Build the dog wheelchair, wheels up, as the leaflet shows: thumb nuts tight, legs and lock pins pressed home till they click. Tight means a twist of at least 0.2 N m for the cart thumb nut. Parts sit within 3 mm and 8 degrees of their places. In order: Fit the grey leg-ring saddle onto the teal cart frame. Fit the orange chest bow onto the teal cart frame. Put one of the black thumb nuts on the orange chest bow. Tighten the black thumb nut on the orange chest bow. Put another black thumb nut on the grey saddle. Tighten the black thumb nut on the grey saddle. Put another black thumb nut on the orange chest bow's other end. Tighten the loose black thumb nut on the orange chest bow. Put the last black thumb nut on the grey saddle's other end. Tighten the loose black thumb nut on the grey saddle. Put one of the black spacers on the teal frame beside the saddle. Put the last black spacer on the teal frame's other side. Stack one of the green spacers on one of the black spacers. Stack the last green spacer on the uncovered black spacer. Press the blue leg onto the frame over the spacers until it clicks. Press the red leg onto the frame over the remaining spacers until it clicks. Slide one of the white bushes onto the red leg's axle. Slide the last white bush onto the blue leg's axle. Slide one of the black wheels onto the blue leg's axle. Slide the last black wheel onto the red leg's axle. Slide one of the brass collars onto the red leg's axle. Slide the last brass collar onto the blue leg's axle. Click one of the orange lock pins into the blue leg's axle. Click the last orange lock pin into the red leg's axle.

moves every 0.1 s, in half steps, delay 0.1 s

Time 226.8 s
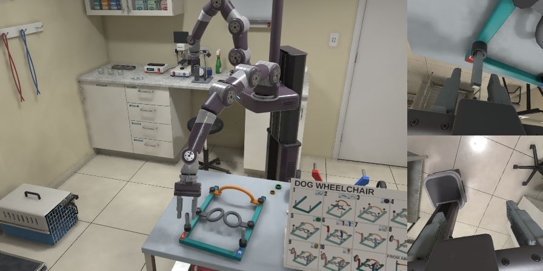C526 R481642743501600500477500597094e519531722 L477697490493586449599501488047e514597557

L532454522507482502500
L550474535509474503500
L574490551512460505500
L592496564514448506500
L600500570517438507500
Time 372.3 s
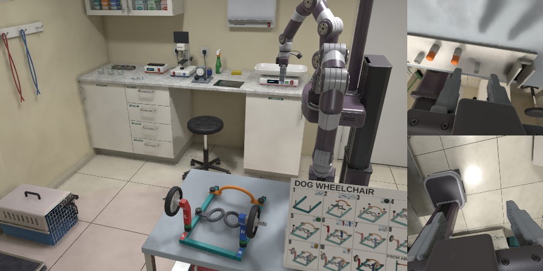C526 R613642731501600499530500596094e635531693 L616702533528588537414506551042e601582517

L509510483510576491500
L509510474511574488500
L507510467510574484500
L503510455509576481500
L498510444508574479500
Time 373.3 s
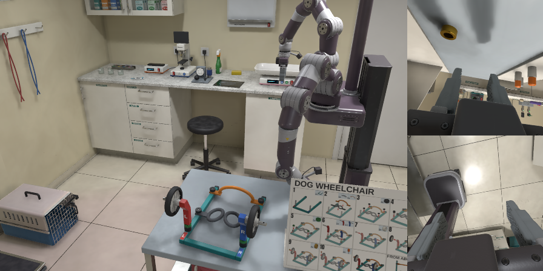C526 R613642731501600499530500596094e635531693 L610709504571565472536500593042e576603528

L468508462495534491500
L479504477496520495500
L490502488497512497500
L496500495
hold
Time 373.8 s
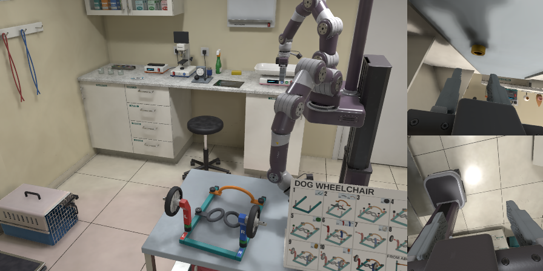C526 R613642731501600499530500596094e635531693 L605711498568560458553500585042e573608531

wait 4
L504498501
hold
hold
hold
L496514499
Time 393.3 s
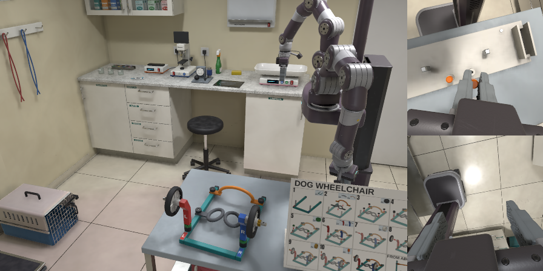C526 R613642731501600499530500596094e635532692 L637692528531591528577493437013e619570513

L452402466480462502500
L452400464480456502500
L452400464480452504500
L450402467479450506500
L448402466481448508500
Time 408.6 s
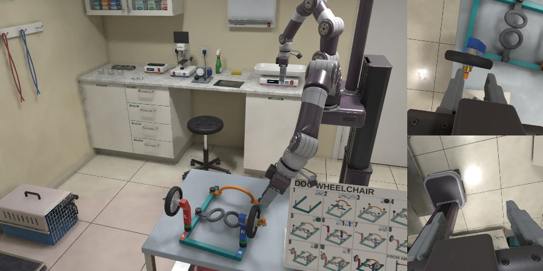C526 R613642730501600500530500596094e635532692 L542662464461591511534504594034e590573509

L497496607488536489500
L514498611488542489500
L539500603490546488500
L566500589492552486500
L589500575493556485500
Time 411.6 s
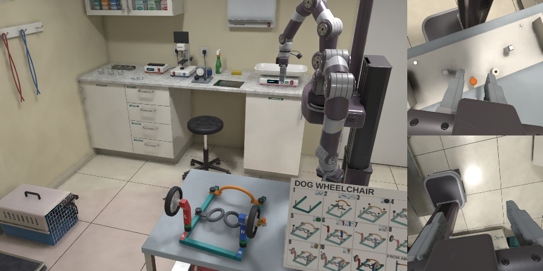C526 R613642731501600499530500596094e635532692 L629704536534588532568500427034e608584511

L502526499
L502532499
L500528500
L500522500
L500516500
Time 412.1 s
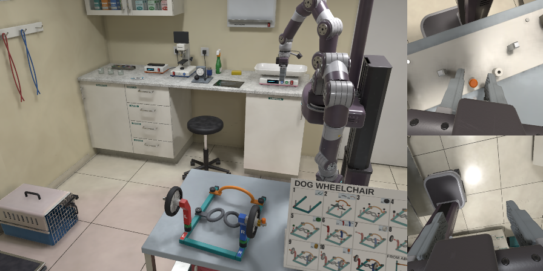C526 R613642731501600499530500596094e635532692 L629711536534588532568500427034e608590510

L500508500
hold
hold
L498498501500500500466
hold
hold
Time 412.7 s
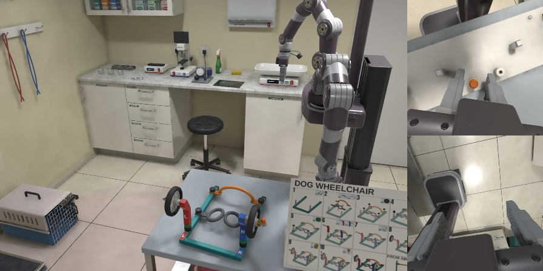C526 R613642731501600499530500596094e635532692 L629712536534588532568500427019e607592510

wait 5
L500500500
hold
L500500500
hold
hold
L500478500498498501500
L499456498495492497500
L499450496486472489500
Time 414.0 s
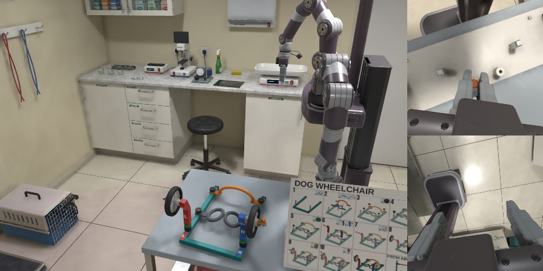C526 R613642731501600499530500596094e635532692 L629709535534589532570499428013e608587510

L497454490473452481500
L496460487468440476500
L492468480468436476500
L491474476466436479500
L491478476465436479500
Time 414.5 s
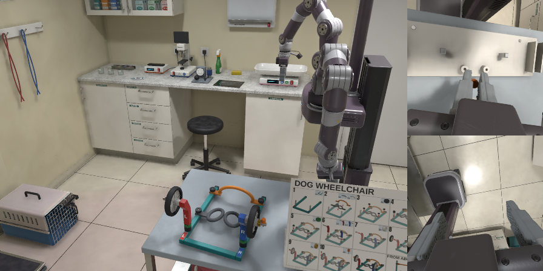C526 R613642731501600499530500596094e635532692 L627698531536590525592470475013e606576517

L493480477465434479500
L491482476465434481500
L491482478464436484500
L492482480464436484500
L494482479464436486500
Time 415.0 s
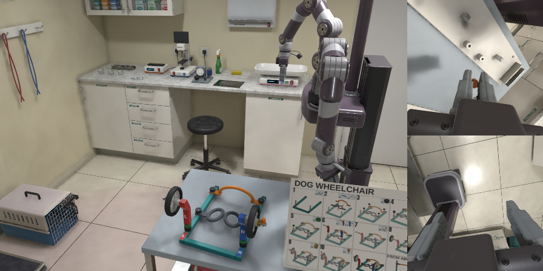C526 R613642731501600499530500596094e635532692 L625693525538591518583458538013e605572523

L492482480462436486500
L492484480461434489500
L492484480462434491500
L494484479462434491500
Re500498500 L494482479462434493500e505496530
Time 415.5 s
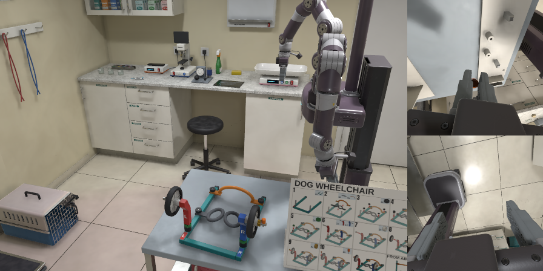C526 R613642731501600499530500596094e635532692 L623689519540591510536475590013e605569530

L492484480463436494500
L492484481463436494500
L492484481461434497500
L492482480460434498500e500490513
L492482480460434499500e498488507
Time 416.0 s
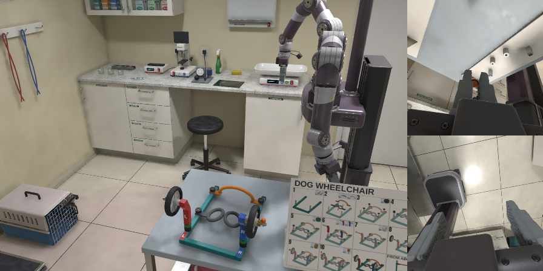C526 R613642731501600499530500596094e635531693 L621684513541591501467514593013e606567538

L492484480463434501500e499490504
L494484479461434501500e500492506
L494482479459434504500e500490508
L492482480462434505500e500490508
L491482478462434505500e498492507
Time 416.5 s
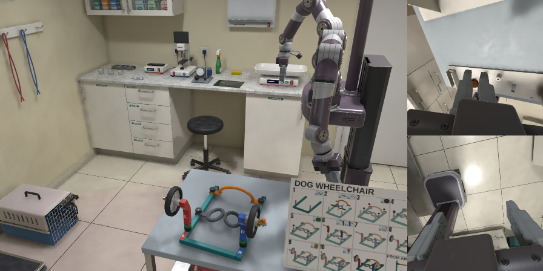C526 R613642731501600499530500596094e635531693 L619680507541591494423538552013e606565539

L491482478460434506500e498492507
L491482478461436508500e500490508
L491480476461436510500e500490506
L491480476460436512500e500492506
L490478474460436512500e500492506
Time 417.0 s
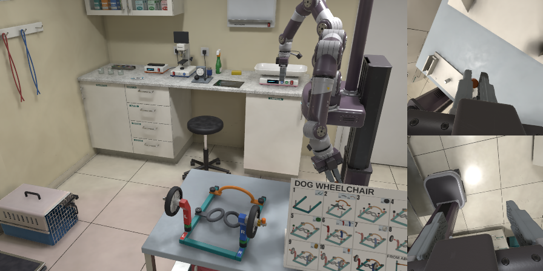C526 R613642731501600499530500596094e635531693 L616674500541590485411536474013e606562541

L489476472460436514500e500492506
L488476472463438515500
L488476472467444514500e499494504
Re499502498 L491480478476460511500e498494501
L493486483483474507500
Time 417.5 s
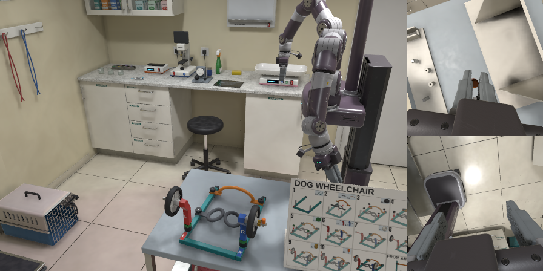C526 R613642731501600499530500596094e635531693 L613668493540589478436510424013e606561543

L497490490489484503500
L498492494494490502500
hold
hold
hold
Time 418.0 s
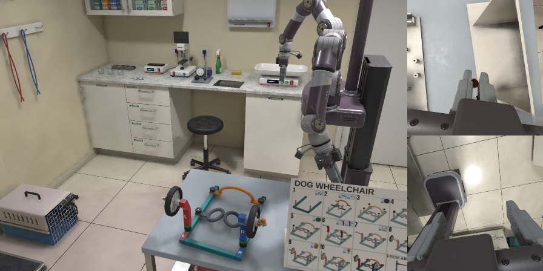C526 R613642731501600499530500596094e635531693 L612666491540588476448501415013e606560543

B504500500
B511500500
B518500500
B526500500
B533500501
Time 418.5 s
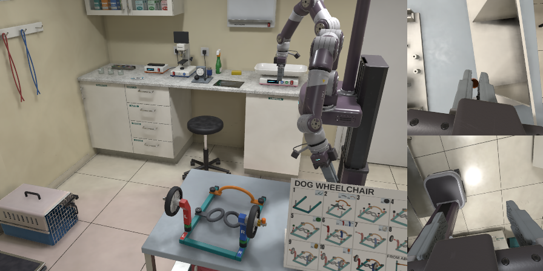C526 R608642732500600500530500596094e631531694 L607666492540588476448501415013e601560544

B539500501
B545499500
B552499500
L496498501498500501500 B556500501
L496498501 B560500501
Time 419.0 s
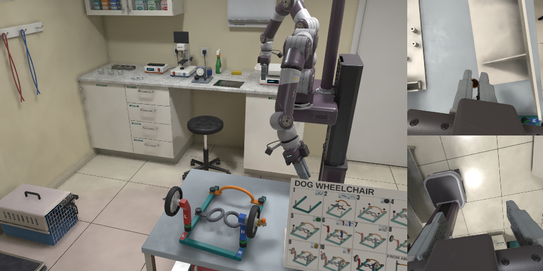C526 R584642740500600499529500596094e609531701 L584666500540588476448500415013e580560551

B564500501
B567500501
B568499501
B569499501
B570500501
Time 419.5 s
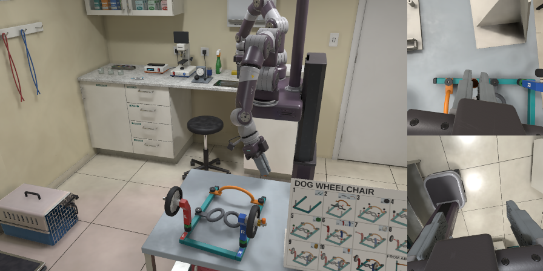C526 R544642752501600499529500596094e567531714 L545666511540588476448500414013e539560564

B569500501
B567499500
B565499500
B562500501
B558500501
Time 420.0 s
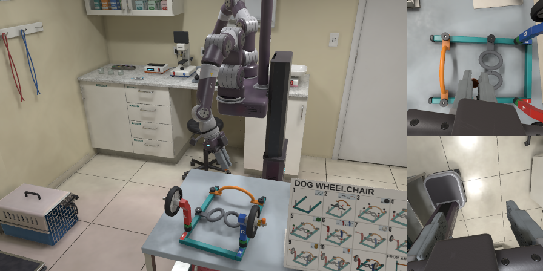C526 R512642762501600499529500596094e538531723 L513666522540588476448500414013e510560573

B553500501
B549500501
B542499500
B536499500
B529500500
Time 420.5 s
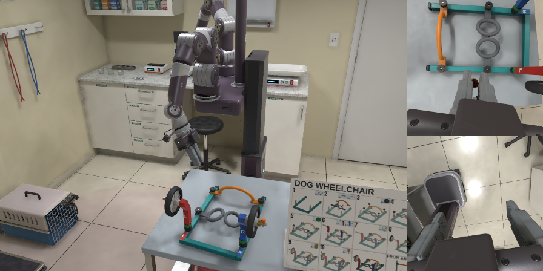C526 R484642770501600499528500596094e507531732 L486666530540588476449500414013e480560583

B522500500
B514500500
B507500501
hold
hold
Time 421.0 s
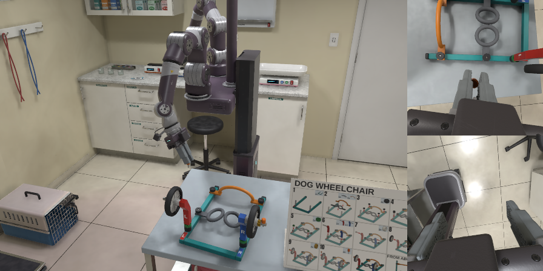C526 R477642772501600499528500596094e501531734 L479666532540588476449500414013e473560585

hold
hold
hold
L488500481
L479500456
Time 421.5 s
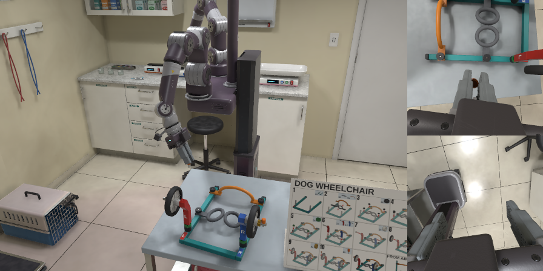C526 R478642772501600499528500596094e500531734 L479666530540588476449500414013e472561583

L466500429
L456500409
L449504400
L449506398
L453506407
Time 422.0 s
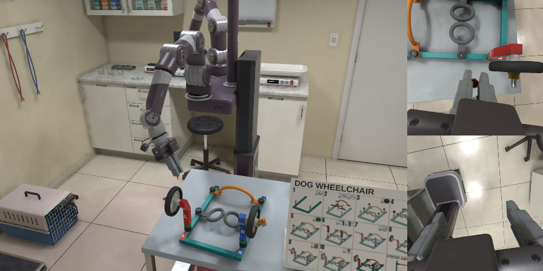C526 R478642772501600499528501596094e500531735 L467667506541588477449501414013e465571567

Re500502500 L460506422e474542447
L471504444e479526458
Re499498502 L481504464e485514471
L490500480e493508483
Re501504498 L495498491e495502491
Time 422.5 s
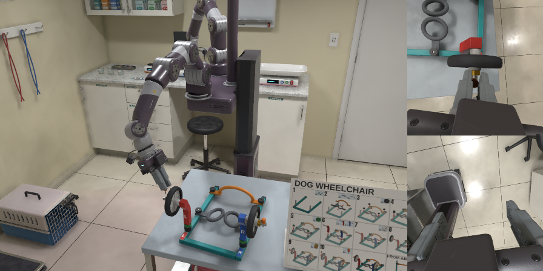C526 R478642772501600499528501596094e500531735 L460669492541588477449501414013e460578558

L499496496
hold
hold
hold
hold
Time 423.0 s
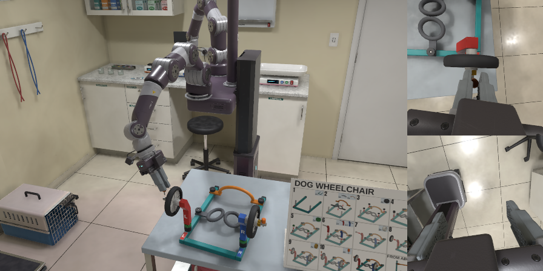C526 R478642772501600499528500596094e500531734 L460669491540588476449500414013e460578557

hold
hold
hold
hold
hold
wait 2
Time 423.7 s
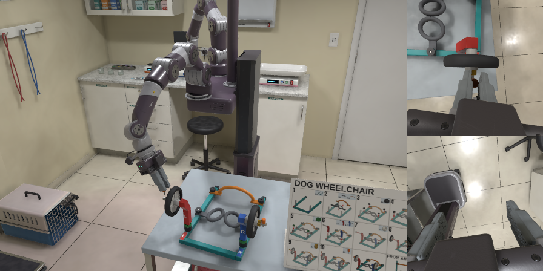C526 R477642772501600499528500596094e500531734 L460669491540588476449500414013e460578557

hold
hold
hold
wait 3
L501500504
L502504506501500504500
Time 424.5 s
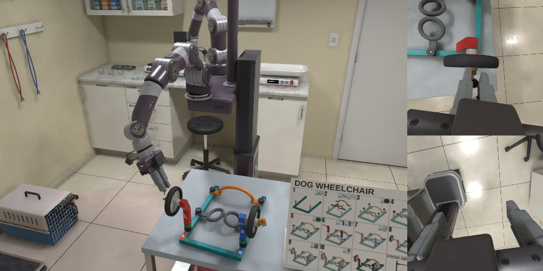C526 R478642772501600499528500596094e500531734 L460669491540588476449500414013e460578557

L502506506
L503506503501498504500
L505508503
L504506501500500500500
L502504501
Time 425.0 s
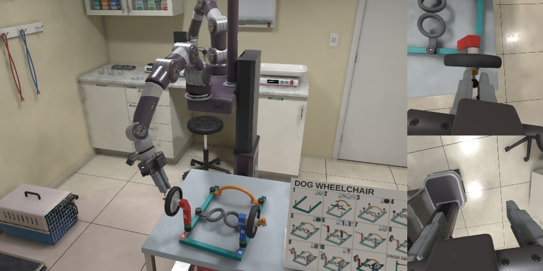C526 R478642772501600499528500596094e500531734 L460672492538589477449500414013e460579556

L501502502
L501502502
L501504502
L501506502
L501508502
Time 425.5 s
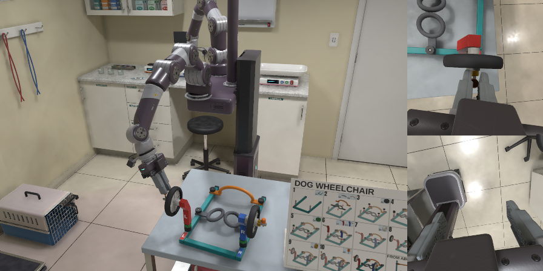C526 R478642772501600499528500596094e500531734 L460673492539589477449500414013e460580556

L501506502
hold
hold
hold
hold
L501510502
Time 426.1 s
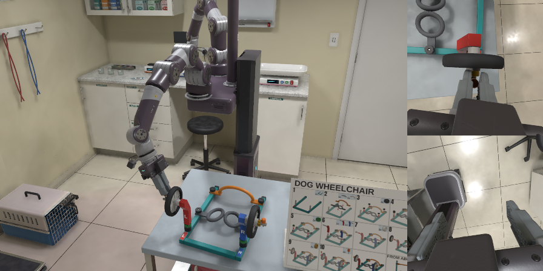C526 R478642772501600499528500596094e500531734 L460674492539589477449499414013e460581556

L501518502
L501522502
L501522502
hold
hold
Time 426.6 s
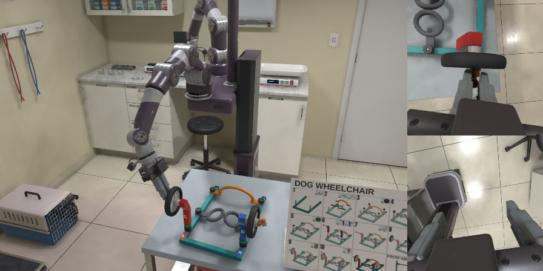C526 R478642772501600499528501596094e500531734 L460677492539589476449499414013e460584555

L502504501
L502498501
L501496502
hold
hold
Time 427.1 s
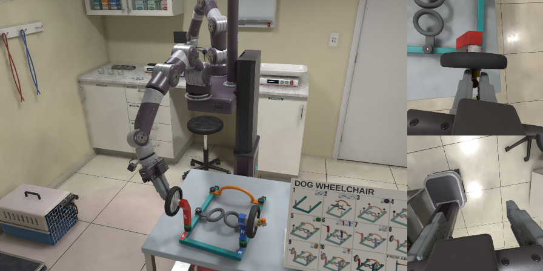C526 R477642772501600499528500596094e500531734 L460677492539589477449500414013e460583555

hold
hold
hold
hold
hold
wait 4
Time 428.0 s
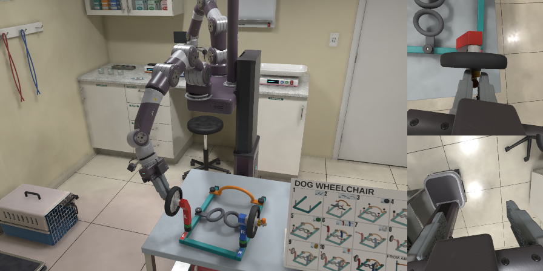C526 R478642772501600499528500596094e500531734 L460677492539589477449500414013e460583555

hold
hold
hold
hold
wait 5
L501498502500500500511
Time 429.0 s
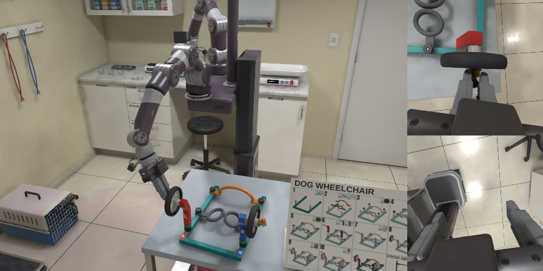C526 R478642772501600499528500596094e500531734 L460677492539589477449500414013e460583555

hold
L501496502
L497480505
L492458509500500500540
L486432517500500500540
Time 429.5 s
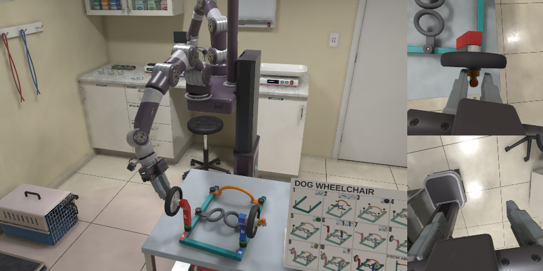C526 R477642772501600499528500596094e500531734 L460676492539589477449500414024e460582556

L478414523500500500517
L470408532
L466414539
L469434536
L479456527
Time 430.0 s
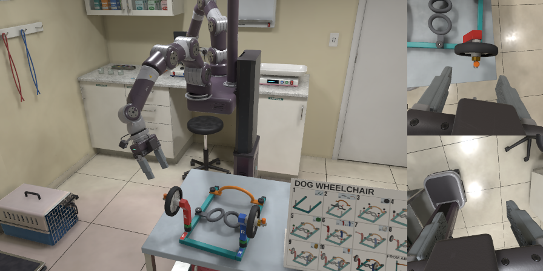C526 R478642772501600500528500596094e500531734 L453654499538589476449499414070e458566564

L488474516
L494484508
L497492505
hold
hold
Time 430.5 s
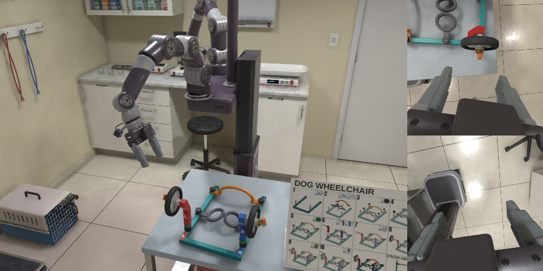C526 R477642772501600499528500596094e500531734 L449647503539589477449499414070e457559567

hold
hold
hold
hold
hold
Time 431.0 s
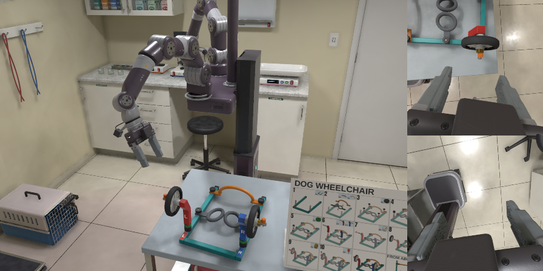C526 R477642772501600499528500596094e500531734 L449647503539589477449500414070e457559566

hold
hold
hold
hold
hold
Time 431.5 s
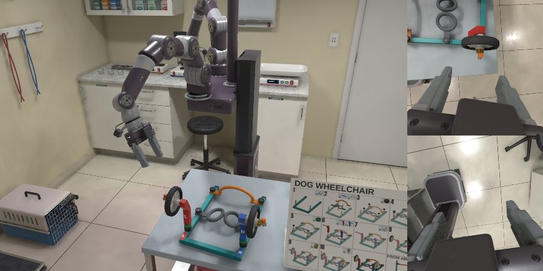C526 R477642772501600499528500596094e500531734 L449647503539589477449500414070e457559566

done
